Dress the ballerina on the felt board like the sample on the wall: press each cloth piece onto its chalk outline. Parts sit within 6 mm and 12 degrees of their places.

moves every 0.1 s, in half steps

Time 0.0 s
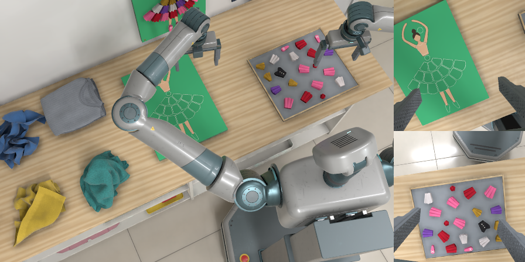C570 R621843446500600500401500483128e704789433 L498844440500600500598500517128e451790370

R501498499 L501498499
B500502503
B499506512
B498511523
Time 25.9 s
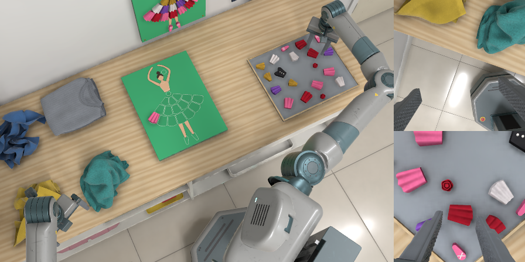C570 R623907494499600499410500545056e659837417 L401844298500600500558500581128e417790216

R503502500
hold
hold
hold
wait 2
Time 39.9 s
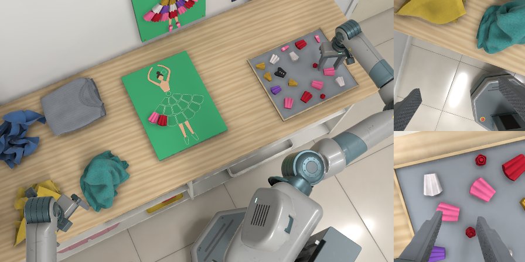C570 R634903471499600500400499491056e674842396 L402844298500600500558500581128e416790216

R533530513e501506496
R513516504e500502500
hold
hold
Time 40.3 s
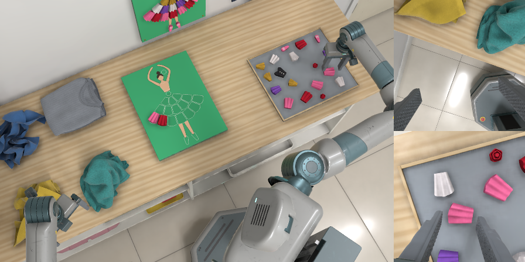C570 R638907472500600500400500494056e675843395 L401844298500600500558500581128e416790216

hold
R501498499500500500500
hold
hold
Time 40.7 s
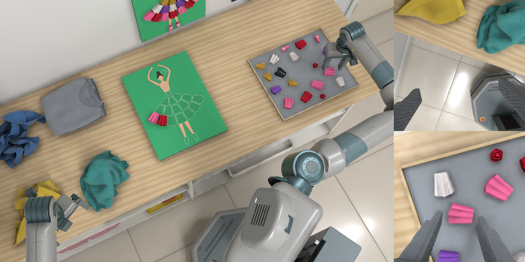C570 R639907472500600500400500494056e675843395 L401844298500600500558500581128e416790216

R499514499500502500500
R499530499
R500536497
R500532497
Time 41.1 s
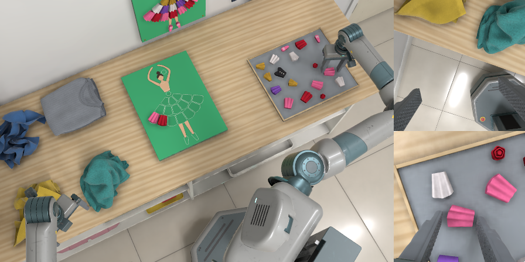C570 R638912472500600500400500495056e674843395 L401844298500600500558500581128e416790216

R500520497
R500508497500500500482
hold
hold
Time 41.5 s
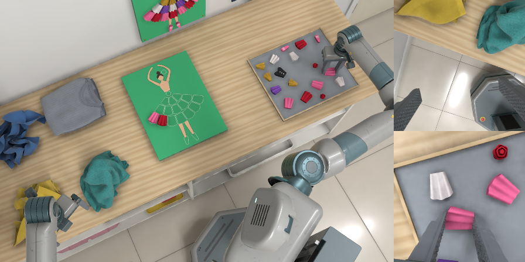C570 R638914472500600500400500495043e674843395 L401844298500600500558500581128e417790216

hold
hold
R500498497501500501494
Re500508497
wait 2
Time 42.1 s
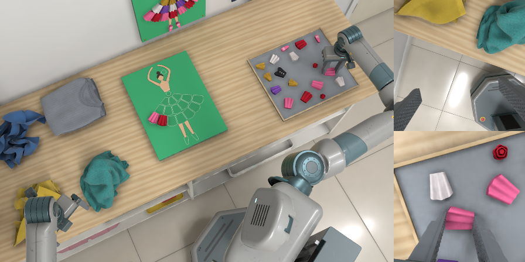C570 R638914472500600500400500495043e674844395 L401844298500600500558500581128e416790216

hold
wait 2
R501480499
R499460499
R491438494500504500500e499492504
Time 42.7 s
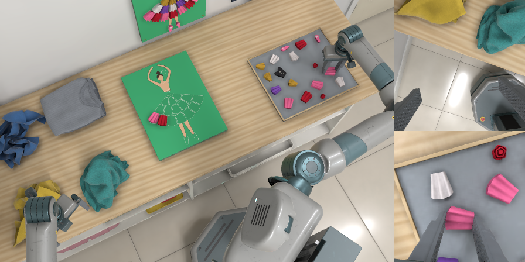C570 R638912472499600500400499495043e675843395 L401844298500600500558500581128e416790216

R477428489499508499500
R443434478499514499500
R409448466500518500500e489492520
R378466455500524500500e482498530
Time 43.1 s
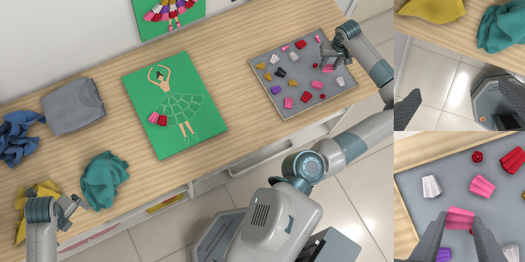C570 R631902470500600500400500501043e674841397 L401844298500600500558500581128e416790216

R360478448500528500500e476498538
R350488444499532501500e466494551
R347494441499536501500e461484560
R347498441499538501500e454480567
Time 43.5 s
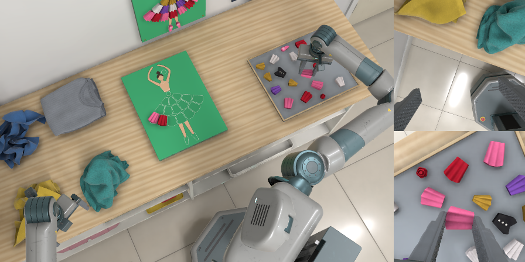C570 R607899462501600501402501518043e669840404 L401844298500600500558500581128e416790216

R347498441499540501500e441476577
R346498442499540501500e432472582
R346498442499542501500e417468589
R346498442500544503500
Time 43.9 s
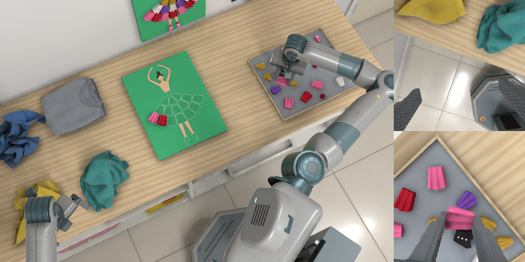C570 R582899453501600501409501540043e658836417 L401844298500600500558500581128e416790216

R346498442500544503500
R347498441500544503500
R346498440499544501500
R344498441499546501500
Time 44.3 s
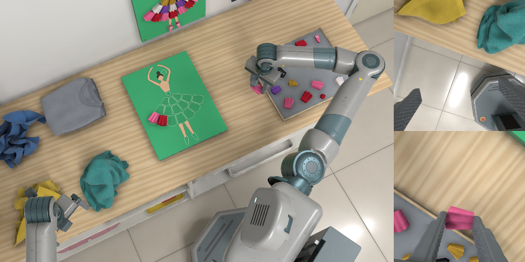C570 R557899444501600501421500562043e640828432 L401844298500600500558500581128e417790216

R344500441499546501500
R346498442500544503500e339456565
R347498441500544503500e336456554
R347498441500542503500e333460543
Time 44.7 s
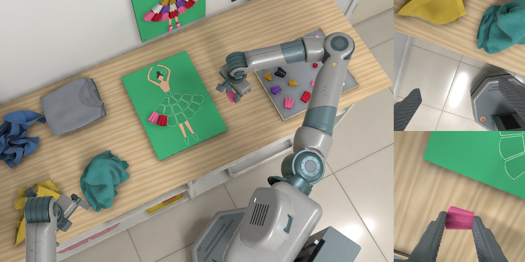C570 R531899435501600500440500580043e614821444 L401844298500600500558500581128e417790215

R349498442500542503500e326466530
R347498444500540503500
R347498444500538503500
R347500444499536501500
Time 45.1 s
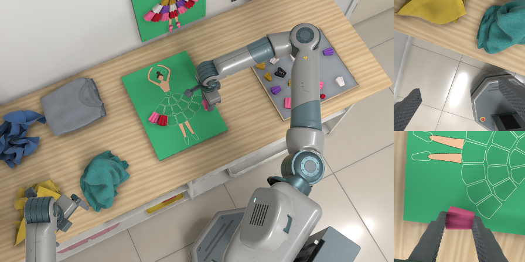C570 R506899426501600500460500592043e586816448 L401844298500600500558500581128e417790215

R349500442500534500500
R358506447501530501500e342492478
R373514452501526501500e359496472
R404524463500518503500e392508475
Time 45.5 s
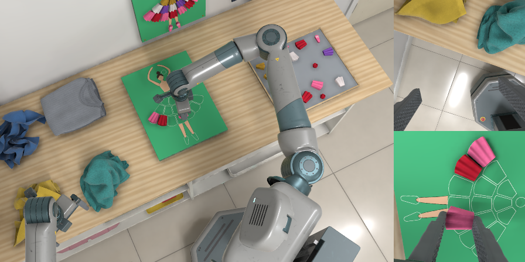C570 R482900417501600500477500597043e559814445 L401844298500600500558500581128e417790215

R435530475500514503500
R466524486
hold
hold
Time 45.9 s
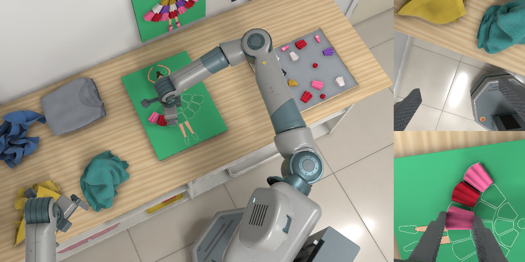C570 R473904414500600500483500599043e550816443 L401844298500600500558500581128e417790215

hold
hold
R503508500
R504520499
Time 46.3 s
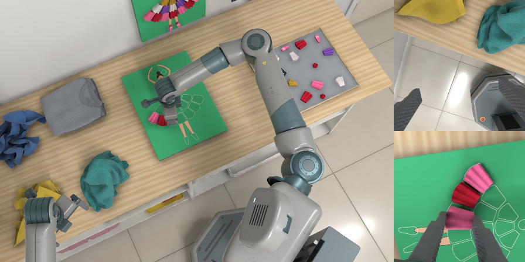C570 R473905414500600500483500599043e550816443 L401844298500600500558500581128e417790215

R504528499
R503528500
R503522500
R503516500
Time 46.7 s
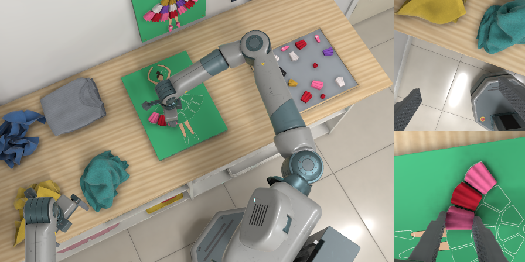C570 R473910414500600500483500599043e550819443 L401844298500600500558500581128e417790215

hold
hold
hold
R500498500500502500510
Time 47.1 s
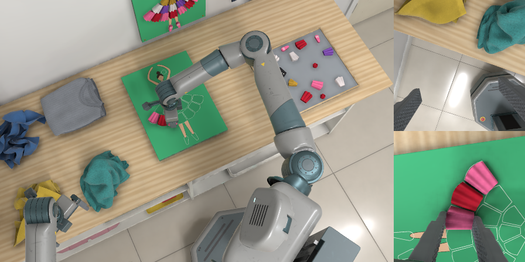C570 R473910414500600500483500599043e550820443 L401844298500600500558500581128e417790215

R500498500500500500506
hold
R501498499500500500500
R503496500
R503484500
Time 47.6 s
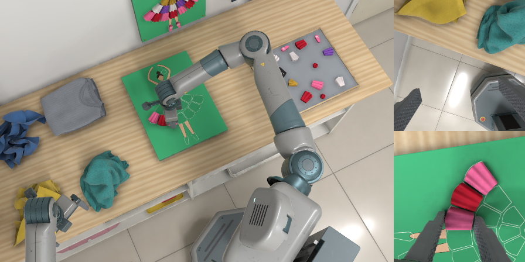C570 R473910414500600500483500599049e549820443 L401844298500600500558500581128e417790215

R503472500
R501472499
R501482499500500500476
R500494506
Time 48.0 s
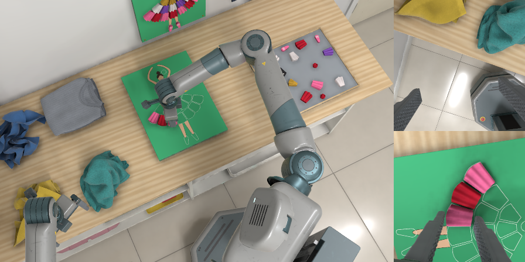C570 R473907414500600500483500599049e550818443 L401844298500600500558500581128e417790215

R497502514
hold
R500502508
hold
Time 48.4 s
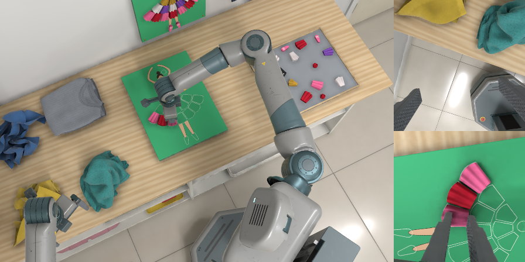C570 R472907415500600500483500599025e550818443 L401844298500600500558500581128e417790215

R503498500500500500481
R503498500
hold
hold
R503500500
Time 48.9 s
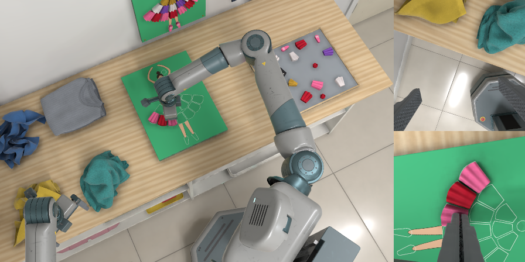C570 R472907416501600500483500599002e550818443 L401844298500600500558500581128e417790215

R501508499
R501514499
R501514499
hold
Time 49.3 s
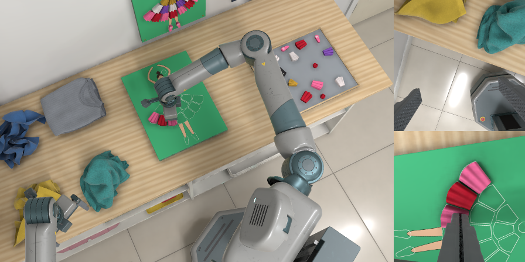C570 R472908416500600500483500599002e550819443 L401844298500600500558500581128e417790215

hold
hold
R503486500
R504468501
R514446508501502501500
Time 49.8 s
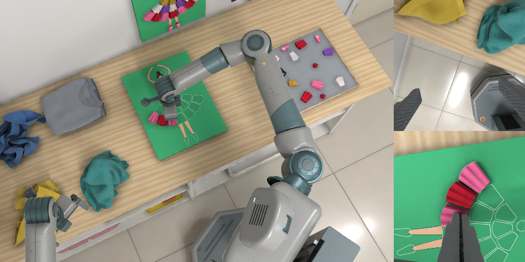C570 R472906416501600500483500599002e550818443 L401844298500600500558500581128e417790215

R531436517501506501540e535464507
R562446537500512500540e565468514
R591462556500518500540
R615480575500522500516
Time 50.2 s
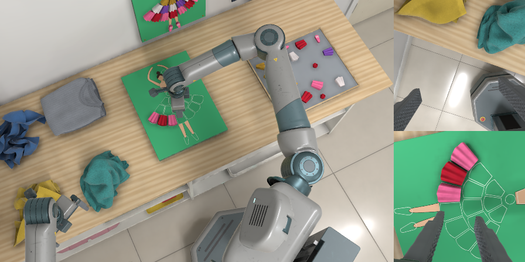C570 R483898422500600500490500600057e560813445 L401844298500600500558500581128e417790215

R630490585500526500500
R637496589500530500500
R640500589499532499500
R640500589499534499500e646518495
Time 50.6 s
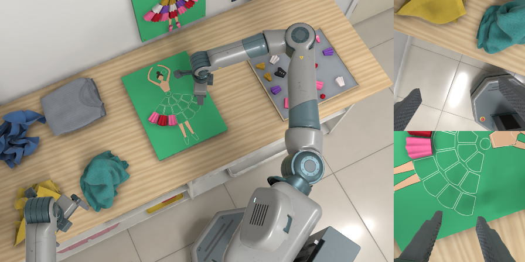C570 R505898437500600500507500600056e585816448 L401844298500600500558500581128e417790215

R640502589500536497500e640516487
R640502589501536499500e636520480
R640502586501538499500e627526474
R639500587501538499500
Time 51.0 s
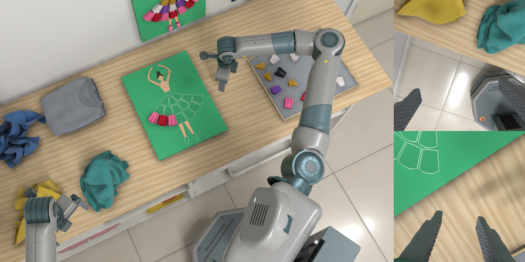C570 R528898452500600500528500596056e609819445 L401843298500600500558500581128e417790215

R640502589501540499500
R640502589501540499500
R640502589500540500500
R640500589501538499500
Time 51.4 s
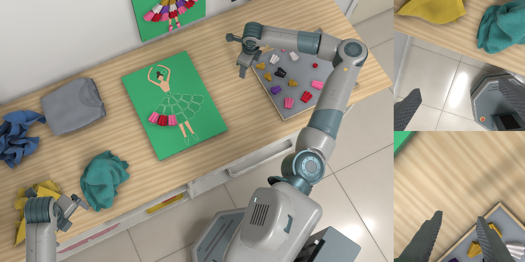C570 R551899467500600500549501587056e629824438 L401844298500600500558500581128e417790215

R640500589501538499500
R640500589501538499500
R639500587501538499500
R639500587501536499500
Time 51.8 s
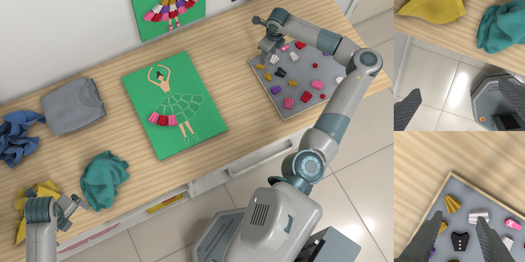C570 R574899482500600499567501574056e641828431 L401844298500600500558500581128e417790215

R639500587501534499500e532516476
R640502589501532499500e521514482
R636504587501530499500e513512490
R627514582501526499500
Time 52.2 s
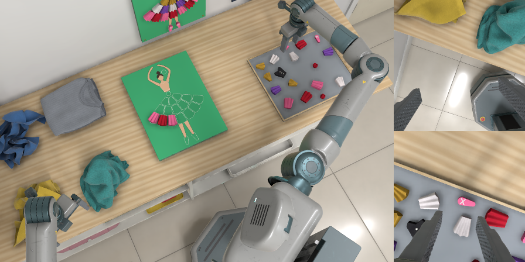C570 R596900496499600499579501561056e646831428 L401843298500600500558500581128e417790216

R615524572501522499500
R585534554503516497500
R555538535503512497500
R527528518
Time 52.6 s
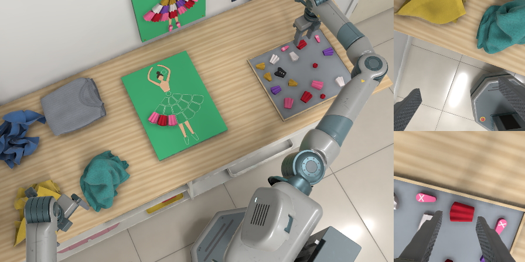C570 R610906505500600499585501553056e646831428 L402844298500600500558500581128e417790215

hold
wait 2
R500498497
hold
hold
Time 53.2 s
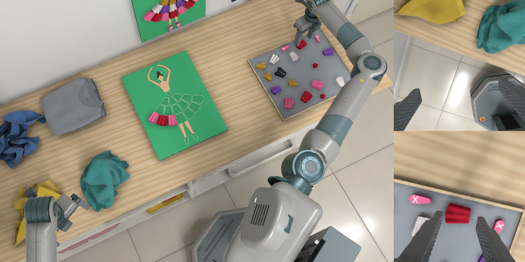C570 R611907506501600500585500553056e645830429 L401844298500600500558500581128e417790215

hold
R499496496
R497496494
hold
hold
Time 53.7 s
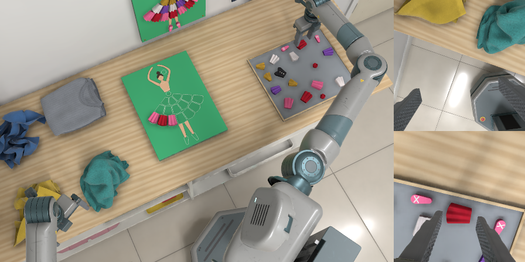C570 R611907505501600500585500553056e646831428 L401844298500600500558500581128e417790215

R500498497
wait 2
R500514497
R499530496500502500500
R499536496
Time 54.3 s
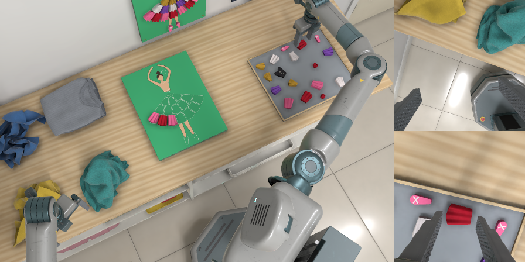C570 R611909505501600500585500552056e645831429 L401844298500600500558500581128e417790215

R499532496
R500518497501500501500
R500508497501500501482
hold
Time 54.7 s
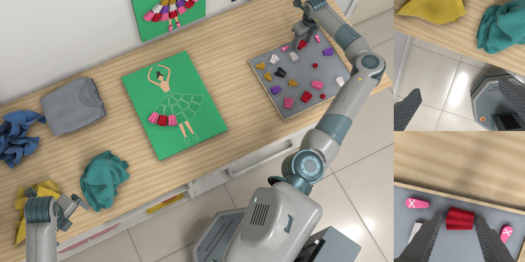C570 R610914505500600500585500552052e645831429 L401844298500600500558500581128e417790215

hold
hold
hold
R501498499500500500494
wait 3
R500478497
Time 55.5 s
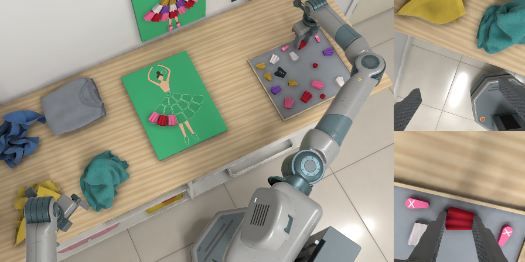C570 R610914505500600500585500552043e645831429 L401844298500600500558500581128e417790216

R499458496
R490436490500496500500
R477426480500490500500
R446434461500484500500
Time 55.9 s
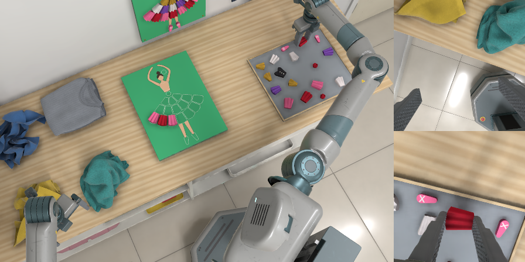C570 R608905504500600500584500555043e646830428 L401844298500600500558500581128e417790215

R416446439500476500500
R388466420499470499500
R372480407499464499500
R363490400499458501500
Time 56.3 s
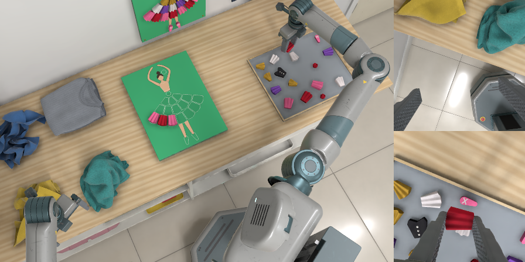C570 R590899491501600501573499568043e647830427 L401844298500600500558500581128e417790216

R358494399499454501500
R357498397497452503500
R357498397499450501500
R357500397499450501500
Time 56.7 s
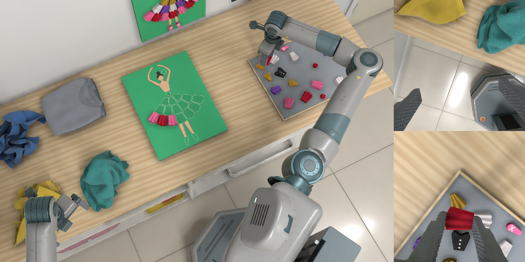C570 R567899475501600501552499585043e641828431 L401844298500600500558500581128e417790216

R358498399499448501500e422476544 Le499500504
R360498397499446501500e411470547
R358496399499446501500e395464548
R355496396499444501500e384464548
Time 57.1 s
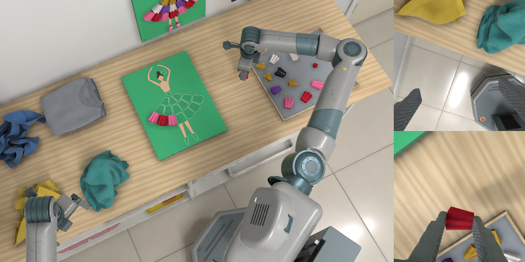C570 R544899459501600501524499597043e628824439 L401844298500600500558500581128e417790216

R360498397497446500500e377466544
R361498399499448501500e364470540
R361498399499450501500e356472534
R361496399499450501500e352472527
